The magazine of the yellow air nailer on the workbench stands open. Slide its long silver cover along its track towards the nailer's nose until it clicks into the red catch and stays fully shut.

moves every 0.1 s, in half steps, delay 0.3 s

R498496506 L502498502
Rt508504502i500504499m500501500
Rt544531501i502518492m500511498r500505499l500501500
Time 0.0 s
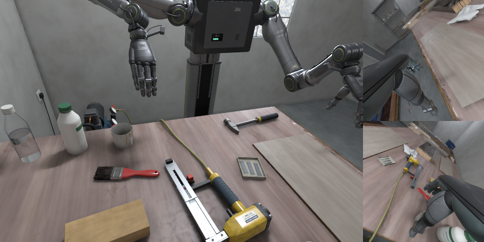C534 R473582435500600500529500404114t518487647i525624648m505625649r485625645l467623622e400503511 L672604428500600500471500596114t518513647i525376648m505375649r485375645l467377622e667604519

Rt568567484i504534480m500527495r498514495l497505497
Rt558596460i506539471m500541486r496535482l492512492
Rt511601444i505527477m501542476r495538476l488519484
Rt478572457m501522485r497522485l489519481
Rt477533480i501506493m500512489r498511490l495507493
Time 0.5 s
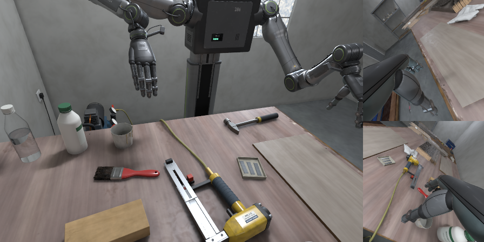C534 R473582435500600500529500404096t578533641i528649636m505646646r484636641l465625621e400502511 L672604428500600500471500596114t518513647i525376648m505375649r485375645l467377622e667604518

Rt489508497i499502498r499505495l498502497
Rt497490509i492476519m499473517r500491507l500496503
Rt492474515i489435531m499414521r503440525l503470518
Rt479458512i491404524m502382481r507392500l513425509
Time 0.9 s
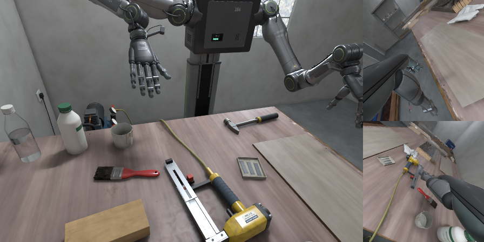C534 R473582435500600500529500404034t571621590i531666622m505679626r480668620l453644604e400502511 L672604428500600500471500596114t518513647i525376648m505375649r485375645l467377622e667604518

Rt465449498i497425508m503411445r508399452l518411472
Rt468458493i500459497m504462450r505445436l513441447
Rt479477493r502488460l509481461
Rt491491496i500497499m500499493
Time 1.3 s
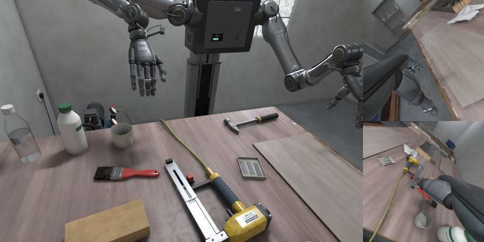C534 R473582435500600500529500404000t554588606i519585653m505569629r485578634l463584624e400502511 L672604428500600500471500596114t518513647i525376648m505375649r485375645l467377622e667604518

Rt497497497i501496499m500500495l501500495
R498496500498500500500t498498499i501496499
R503500492496502500500t498498498i501496499
R507502485i500497499
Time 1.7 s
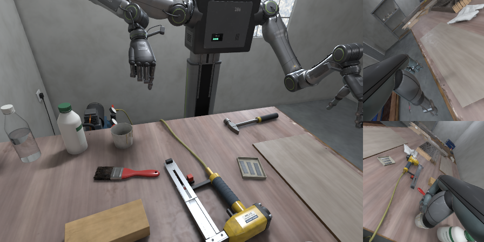C534 R473582435500600500529500404000t528555598i520562650m507552591r488548579l473545575e400502511 L672604428500600500471500596114t518513647i525376648m505375649r485375645l467377622e667604518

R510506481496502500500
R512510473494502500500
R519516463492502499500
R524520456490502497500
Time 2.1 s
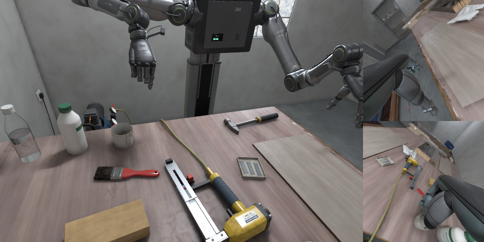C534 R474582433501600499528499404000t526553596i520557648m507552588r488548579l474546571e397521510 L672604428500600500471500596114t518513647i525376648m505376649r485375645l467377622e667604518

R526524446488504497500
R527534436486506497500
R532544430484506497500
R534558424482506497500
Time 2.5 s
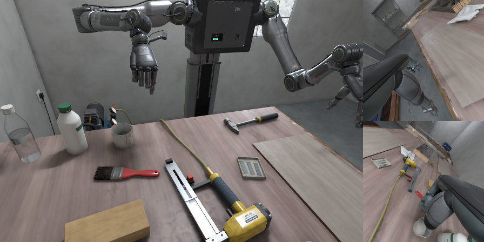C534 R477585426502600494527494404000t525552595i520557648m507552588r488548579l474546571e400547504 L672604428500600500471500596114t518513647i525376648m505376649r485375645l467377622e667604519

R536572423480508496500
R534590428478508496500
R529606438476508496500
R522610456476508496500
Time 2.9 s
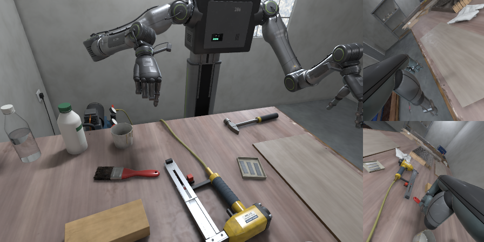C534 R482593413504599486524485404000t525552595i520557648m507552588r488548579l474546571e413576497 L672604428501600500471500596114t518513647i525376648m505375649r485375645l467377622e667604518

R512604471478508498500 L500498504
R507586487482506499500
R502570496486506499500
R500546500490504499500
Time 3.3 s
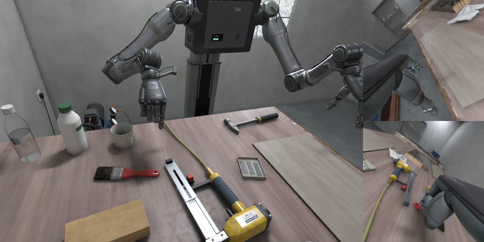C534 R487611401506596474519473405000t525552595i520557648m507552588r488548579l474546571e428600502 L672604428500600500471500596114t518513647i525376648m505375649r485375645l467377622e667604518

R500526502
hold
hold
hold
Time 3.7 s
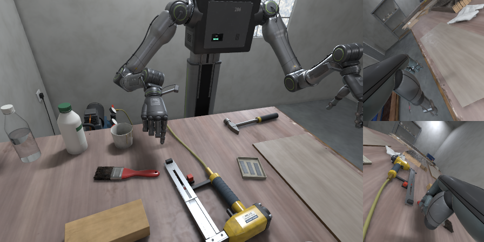C534 R487622400505594467516467407000t525552595i520557648m507552588r488548579l474546571e434608509 L672604428500600500471500596114t518513647i525376648m505375649r485375645l467377622e667604519

hold
hold
R500496504
R500494504
R502494504
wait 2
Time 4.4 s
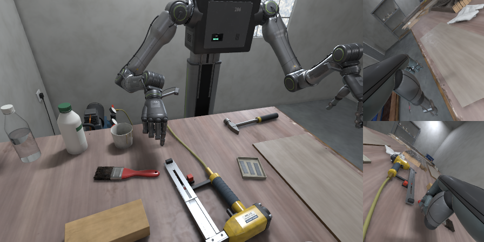C534 R487623400505594466516466407000t525552595i520557648m507552588r488548579l474546571e434609509 L672604428500600500471500596114t518513647i525376648m505375649r485375645l467377622e666604518

hold
R504514502
R508532503
R512554497
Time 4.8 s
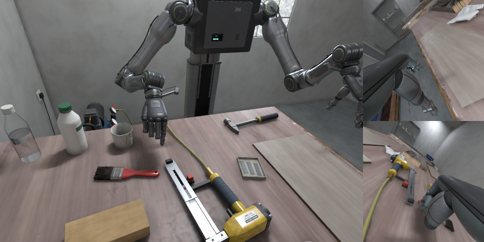C534 R487623400505594466516466407000t525552595i520557648m507552588r488548579l474546571e434609509 L672604428500600500471500596114t518513647i525376648m505375649r485375645l467377622e666604518

R519560489
R522548478
R522530470
R521510466
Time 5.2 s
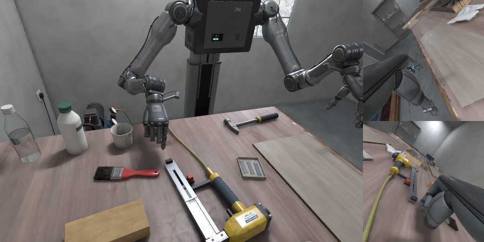C534 R489630399506594467516466407000t525552595i520557648m507552588r488548579l474546571e439613512 L672604428500600500471500596114t518513647i525376648m505375649r485375645l467377622e666604518

R519500467
R519494463
R521494458
R529494444i500502501
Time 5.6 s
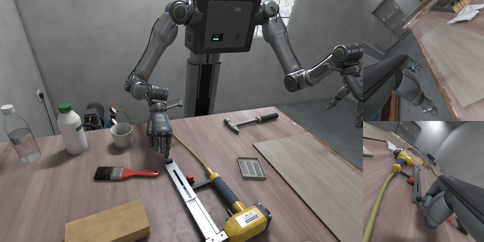C534 R493634392505594467516466407000t525552595i521555648m507552588r488548579l474546571e446616508 L672604428500600500471500596114t518513647i525376648m505375649r485375645l467377622e666604518

R533492434i499503501
R536492429
R536492429i499504501
R533492434
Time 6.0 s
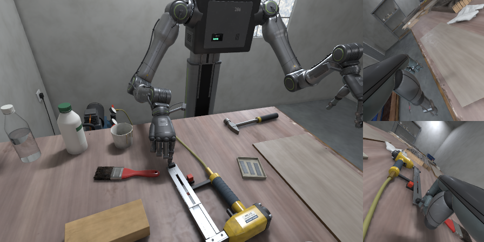C534 R496634384506594467516466407000t525552596i521555647m507552588r488548579l474546571e452616500 L672604428501600500471500596114t518513647i525376648m505375649r485375645l467377622e666604518

R529492442i499504501
R524492454
R519492463
R514494473i499506502
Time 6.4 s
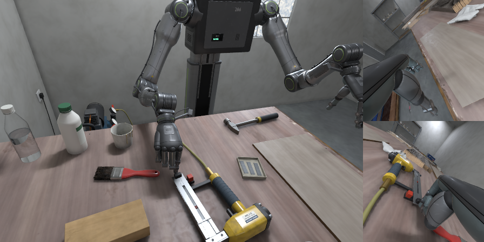C534 R502633372505594467516466407000t525552596i521554647m507552588r488548579l474546571e461614490 L672604428501600500471500596114t518513647i525376648m505375649r485375645l467377622e666604518

R512494479
R509496487i499506502
Ri499506502
hold
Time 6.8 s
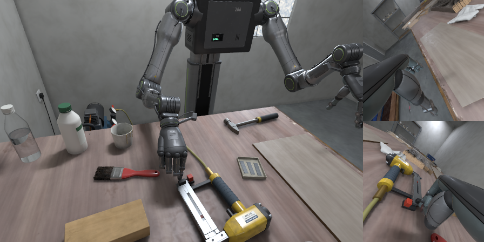C534 R504632367505594467516466407000t525552596i521556648m507552588r488548579l474546571e465612485 L672604428500600500471500596114t518513647i525376648m505375649r485375645l467377622e667604519

hold
R497494510
R490488521i499507502
R483468533
R477446542i500501500
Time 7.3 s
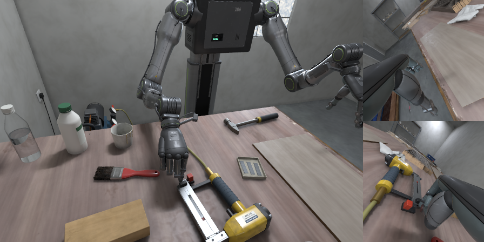C534 R505632366505594466516466407000t525552596i521556648m507552588r488548579l474546571e466612485 L672604428500600500471500596114t518513647i525376648m505375649r485375645l467377622e667604519

R470418552i500498499
R465402557i500498499
R465396559i500502501
R467402556i500502501
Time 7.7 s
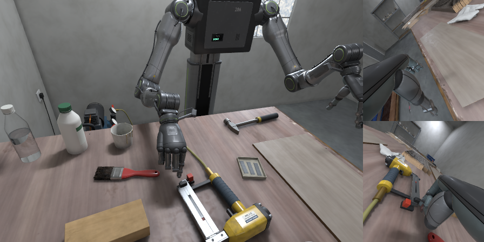C534 R502626371505594466516466407000t525552596i520558648m507552588r488548579l474546571e459611487 L672604428500600500471500596114t518513647i525376648m505375649r485375645l467377622e667604519

R474420546
R481440533
R490464519
R495482510
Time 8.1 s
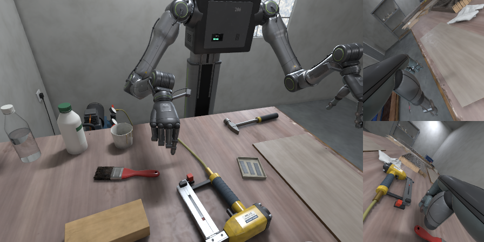C534 R496610380505594466515465408000t525552596i521557648m507552588r488548579l474546571e446604488 L672604428500600500471500596114t518513647i525376648m505375649r485375645l467377622e667604519

hold
hold
hold
hold
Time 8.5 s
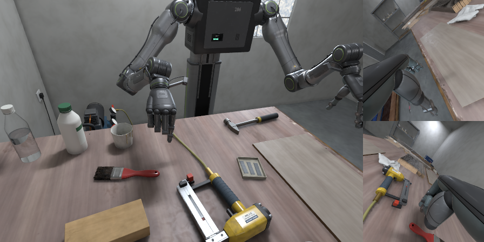C534 R495604383505594466516466407000t525552596i521557648m507552588r488548579l474546571e442602488 L672604428500600500471500596114t518513647i525376648m505375649r485375645l467377622e667604519

hold
hold
hold
hold
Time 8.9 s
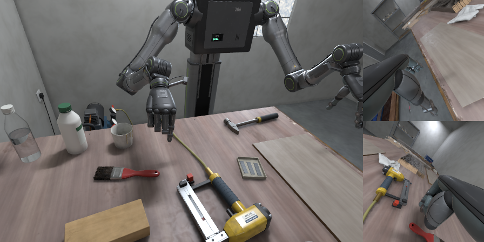C534 R494604383505594466516466407000t525552596i521557648m507552588r488548579l474546571e442601488 L672604428500600500471500596114t518513647i525376648m505375649r485375645l467377622e667604519

hold
hold
hold
hold
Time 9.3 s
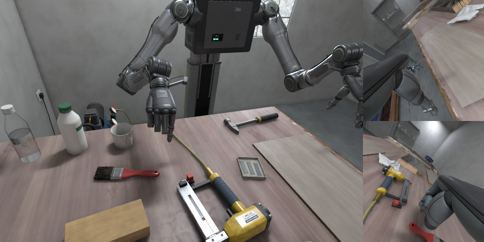C534 R494604383505594466516466407000t525552596i521557648m507552588r488548579l474546571e442601488 L672604428500600500471500596114t518513647i525376648m505375649r485375645l467377622e667604519

done
